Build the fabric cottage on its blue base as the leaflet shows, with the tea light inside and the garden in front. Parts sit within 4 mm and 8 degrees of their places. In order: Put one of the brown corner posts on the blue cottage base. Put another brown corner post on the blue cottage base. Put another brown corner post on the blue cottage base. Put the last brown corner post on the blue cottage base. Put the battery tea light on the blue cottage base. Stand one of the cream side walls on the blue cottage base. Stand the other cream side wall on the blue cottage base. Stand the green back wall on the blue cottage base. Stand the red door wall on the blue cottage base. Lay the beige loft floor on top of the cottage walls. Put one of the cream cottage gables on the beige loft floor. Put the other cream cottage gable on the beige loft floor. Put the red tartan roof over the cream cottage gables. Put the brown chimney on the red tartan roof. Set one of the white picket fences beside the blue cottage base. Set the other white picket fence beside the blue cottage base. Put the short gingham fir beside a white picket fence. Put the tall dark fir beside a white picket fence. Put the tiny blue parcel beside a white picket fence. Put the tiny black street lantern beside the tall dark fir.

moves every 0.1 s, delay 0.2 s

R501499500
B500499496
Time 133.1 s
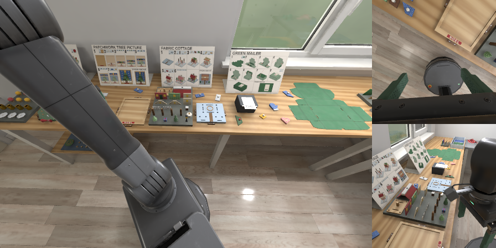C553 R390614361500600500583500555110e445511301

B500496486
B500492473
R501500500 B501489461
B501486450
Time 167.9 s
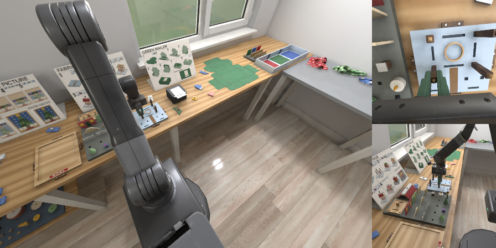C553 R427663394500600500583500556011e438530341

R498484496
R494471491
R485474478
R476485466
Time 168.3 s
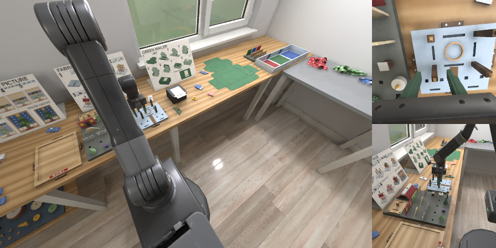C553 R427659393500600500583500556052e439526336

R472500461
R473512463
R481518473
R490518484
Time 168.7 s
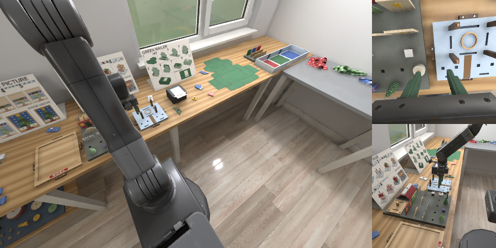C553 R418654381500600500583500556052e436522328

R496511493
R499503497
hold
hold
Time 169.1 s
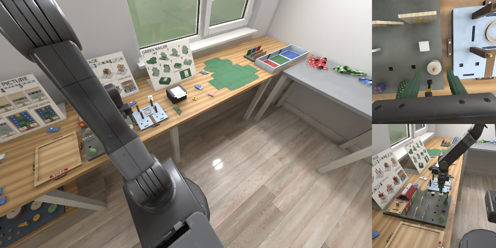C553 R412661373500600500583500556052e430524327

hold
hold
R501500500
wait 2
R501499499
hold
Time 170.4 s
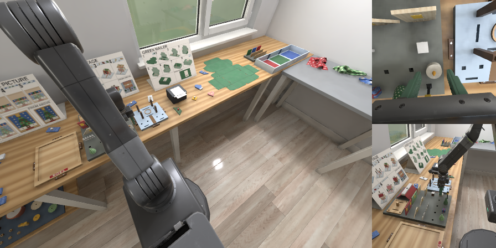C553 R412667373500600500583500556052e428527330

hold
R500499499
R500499500500500500477
R500500500
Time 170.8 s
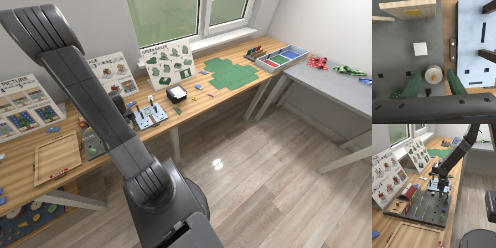C553 R412671373500600500583500556052e426530333

hold
hold
hold
hold
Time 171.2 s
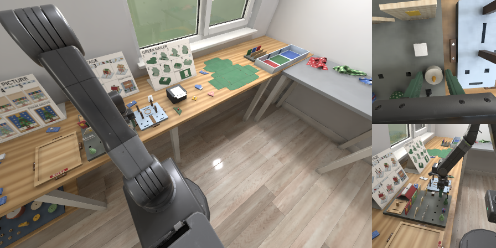C553 R412671373500600500583500556036e425530333

hold
R501499499500500500492
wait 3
R500496500
R501490501
R505478506
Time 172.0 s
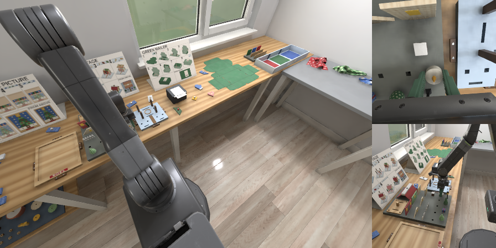C553 R412671373500600500583500556034e426530333

R509467514
R515465524
R520470532
R523478538
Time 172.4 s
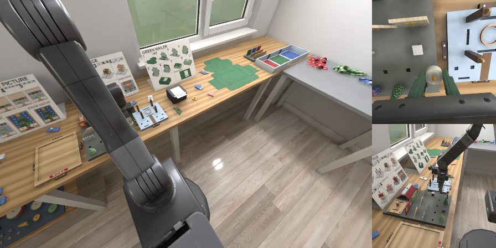C553 R416658380500600500583500556034e434524329

R524484541
R525495542501500500500
R525507540
R521522533
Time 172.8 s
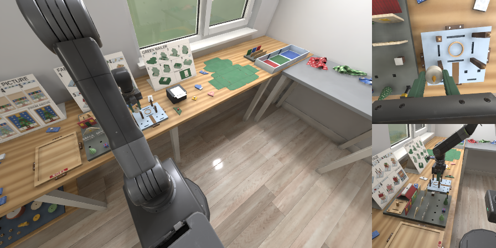C553 R425651395500600500583500556034e440524333

R515534524
R508534512
R502526503
R500513499
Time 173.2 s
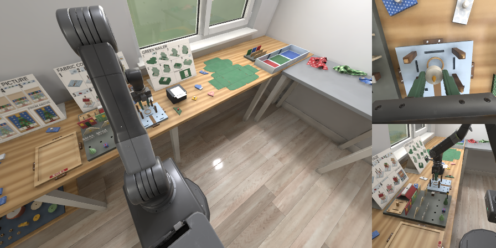C553 R433663408500600500583500556034e441533347

hold
hold
hold
R500500499
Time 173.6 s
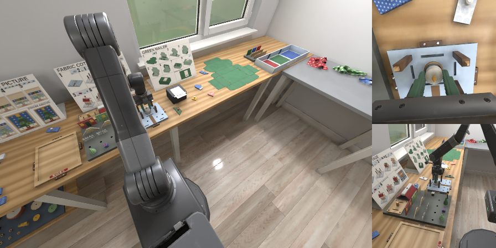C553 R433668409500600500583500556034e440537351

hold
R500500499
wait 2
R500502498
R500504498
R500506499
R500507499
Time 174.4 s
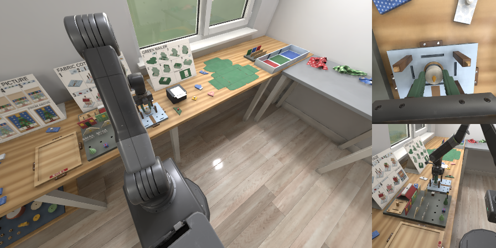C553 R433669409500600500583500556034e440537351

R500504499
hold
hold
hold
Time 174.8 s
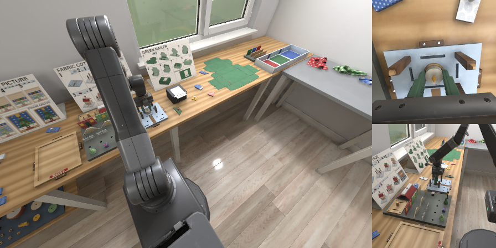C553 R433671408500600500583500556034e439539352

hold
hold
hold
R500499500500500500512
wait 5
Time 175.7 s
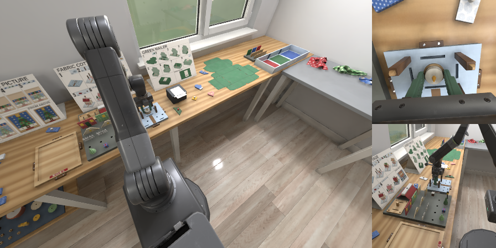C553 R433671409500600500583500556046e439539353

R500490499
R500474499500499500500
R498468498500494500500
R495475496500487500500
R490483495500482500474
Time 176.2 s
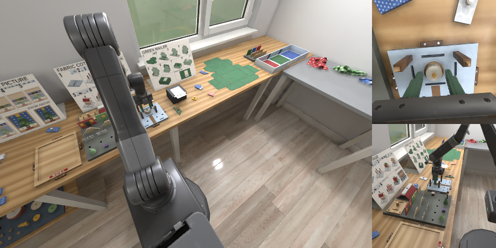C553 R433664409500600500582500557046e441534348

R486487494500481500500
R484489493500481500500
R484490493500481500500
R483492492500481500500
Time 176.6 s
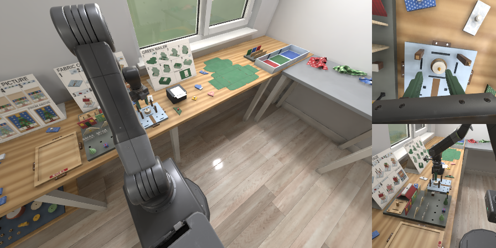C553 R429657407500600500567500574046e440531344

R482493492500481500500
R482494492500481500500
R482494492500481500500
R482495492500481500500
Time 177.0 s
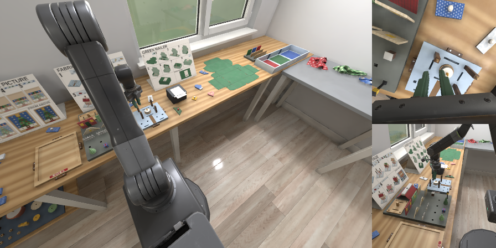C553 R420654404500600500539500592020e437529340

R482496493500482500500
R481497492500482500500
R482497492500481501500
R482497492500481501500
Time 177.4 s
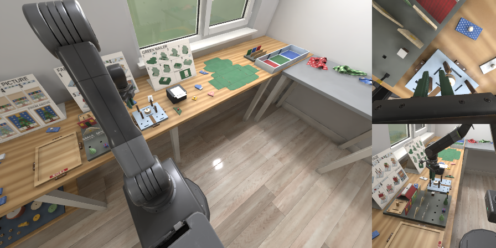C553 R413652401500600500514500599020e434529337

R482498492500481500500
R481500492500481500500
R481501492500481500500
R482502492500481500500
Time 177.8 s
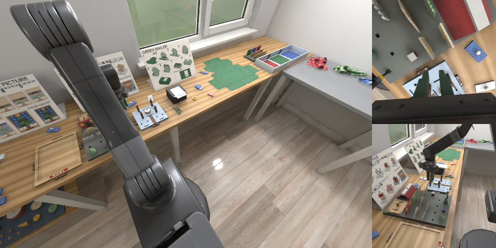C553 R404651397500600500481500598020e429529335

R483504493500481500500
R486505494500483500500
R491507496500487501500
R496506498500492501500
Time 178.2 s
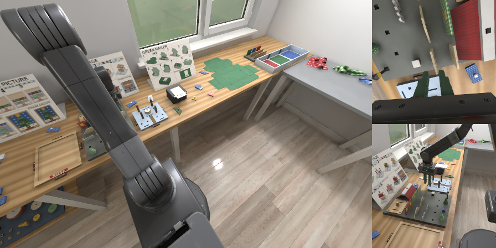C553 R396653394500600500453500588020e425531334

R499502499
hold
hold
hold
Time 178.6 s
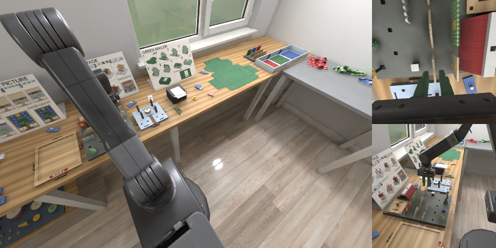C553 R394655393500600500445500583020e424532334

R501510500
R500519500
R500521499
R501516499
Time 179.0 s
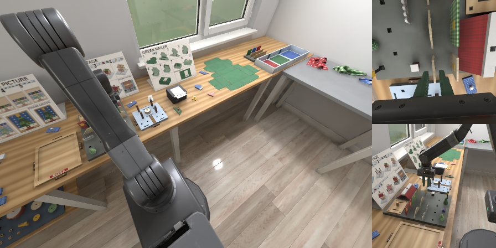C553 R394656393500600500445500583020e423532335

R501509499
hold
hold
R501499499500500500480
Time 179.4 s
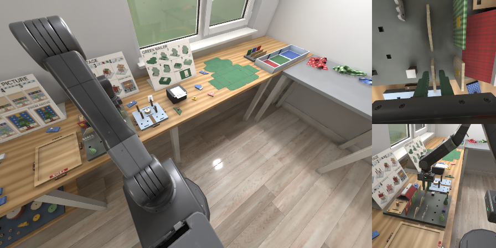C553 R394664393500600500445500583020e421536338

hold
hold
hold
hold
hold
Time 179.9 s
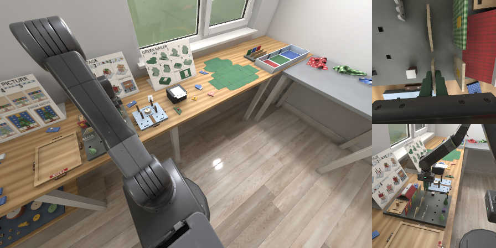C553 R394664393500600500445500583004e421536338

R500498500
R500491500
R502484500500501500500
R506478501500507500500
R511475504500513500500
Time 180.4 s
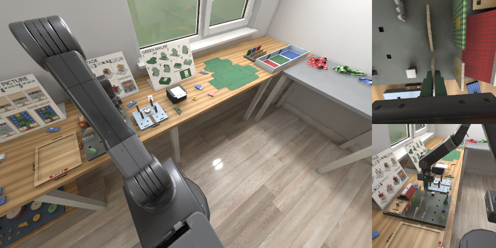C553 R394663393500600500445500583004e421535337

R518476507500516500500
R524479510500517500500
R528483511500518500500
R529485512500518500500
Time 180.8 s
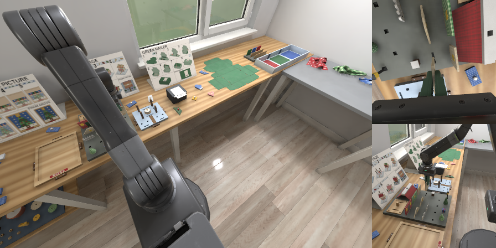C553 R398652395500600500460500591004e427530334

R530488512500518499500
R531490513500518499500
R531491513500518500500
R531493513500518500500
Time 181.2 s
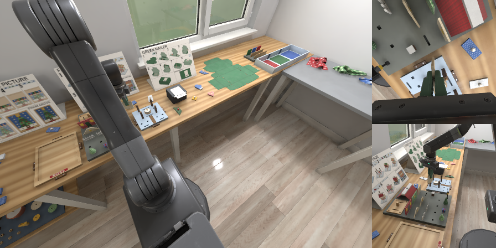C553 R411646401500600500486500599004e435527335

R532494513500518500500
R532496513501518500500
R532498513501518499500
R531500513500518499500
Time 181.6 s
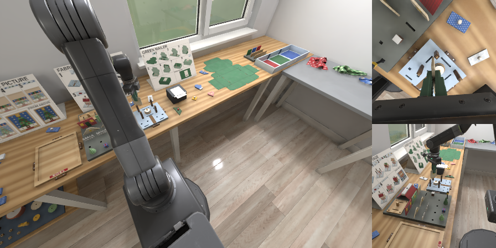C553 R424643407499600500514501599004e442526337

R530505512500518500500
R528510511500517500500
R518513507500513500500
R508515503500508500500
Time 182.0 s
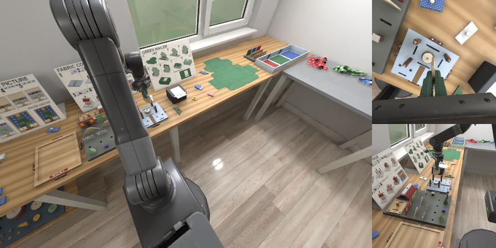C553 R438644413500600500541500591004e448527341

R502510500
hold
R500499498
hold
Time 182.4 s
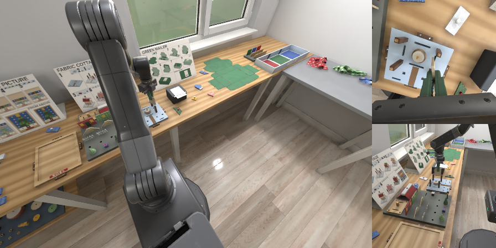C553 R443650416500600500553501585004e449530346

R500500499501501500500
R500503500500507500500
R500506499500513500500
R500510499500516500500
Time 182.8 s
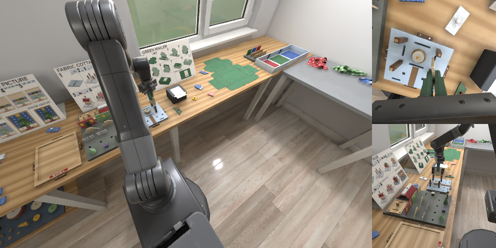C553 R443650416500600500555500583004e449530346

R500512499500518500500
R500514499500519500500
R500514499500517500500
R500514499500511500500
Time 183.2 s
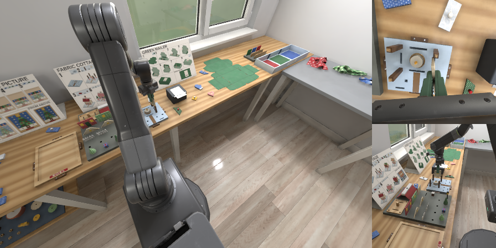C553 R443654416500600500572500569004e448532348

R500513499
R500510499501501500500
R500507499
R500506498500500500500
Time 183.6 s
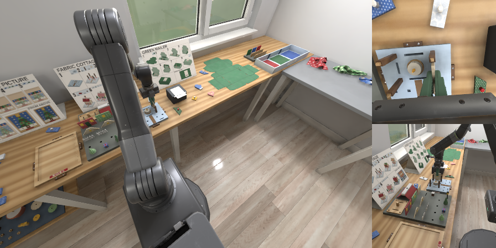C553 R443661416500600500583500556004e447536352

R500506499
R500503499
hold
hold
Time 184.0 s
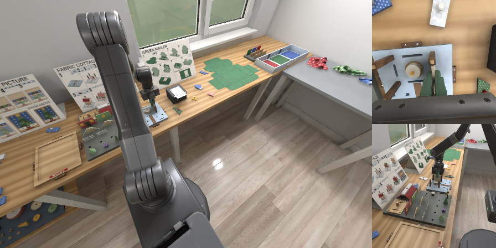C553 R443664416500600500583500555004e447537353

R500500499500500500511
hold
hold
hold
hold
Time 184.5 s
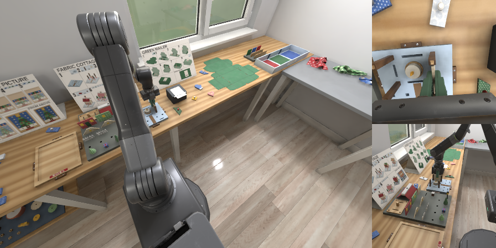C553 R443664416500600500583500555004e446537353

hold
R500490499500499500500
R500475499500498500500
R494470498500494500500
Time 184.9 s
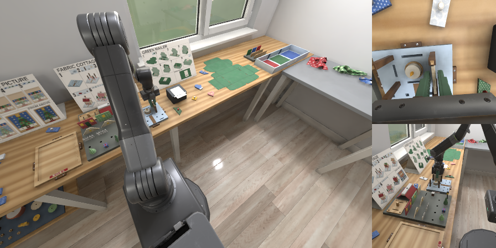C553 R443663415500600500583500556015e447536352

R485478496500487500500
R479488495500482500505
R476492495500481500500
R475493494500481500500
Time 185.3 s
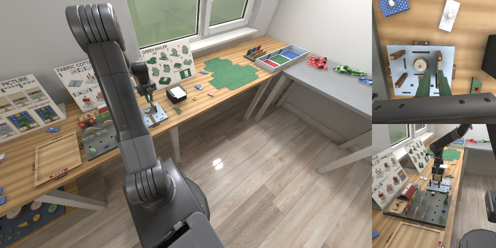C553 R439654415500600500574500567015e447532348

R475495494500481500500
R475496494500481500500
R475497494500481500500
R475497494500481500500
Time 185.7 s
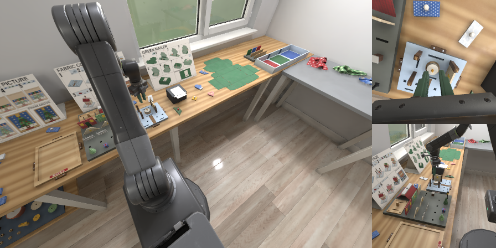C553 R427651412500600500548500588020e441531344

R475498494500482500500
R475498495500482500500
R475498495500481501500
R475499494500481501500
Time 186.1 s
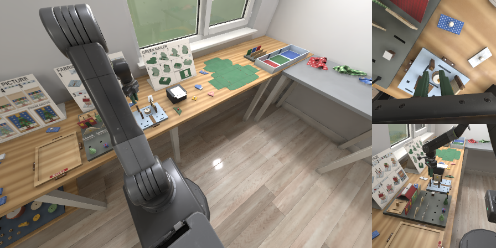C553 R415650410500600500521500598020e435532342

R475499494500481500500
R475500494501481500500
R475501495501481500500
R475501494500481500500
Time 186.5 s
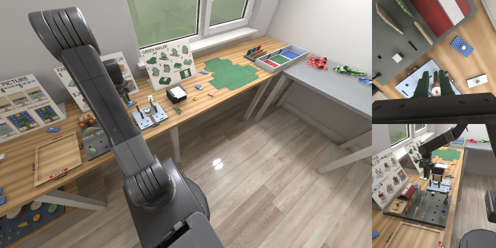C553 R405650408500600500495500600020e431533341

R475502494500482500500
R476503495500482501500
R477505495500481501500
R480506496500483500500
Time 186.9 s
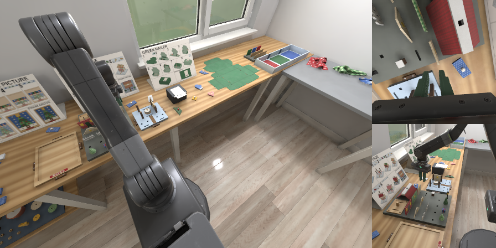C553 R394651406500600500467500594020e426535340

R486507496500487500500
R493506497500492500500
R498503499
hold
